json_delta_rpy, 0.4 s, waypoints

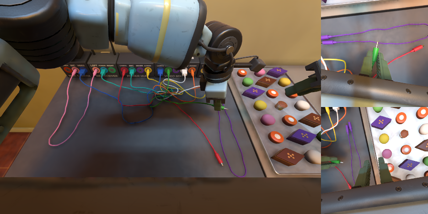R 414 -347 185, 35 1 -94, 0 -100 -1, 19. L 439 -187 88, -10 -33 -94, -94 34 -2, 11. Base. Head 0 55. Camera 192 0 431, 57 0 -82, 0 -100 0

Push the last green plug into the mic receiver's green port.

{"right": {"position": {"x": 0.2, "y": 0.2, "z": -0.1}}, "left": {"position": {"x": 12.6, "y": 47.1, "z": 45.1}, "rotation": {"roll": 0.3, "pitch": 0.2, "yaw": -32.2}, "grip": 0.00}, "base": {"forward": 0.1, "left": 0.0, "turn_left": 0.0}, "head": {"pan": 0.0, "tilt": -0.1}}
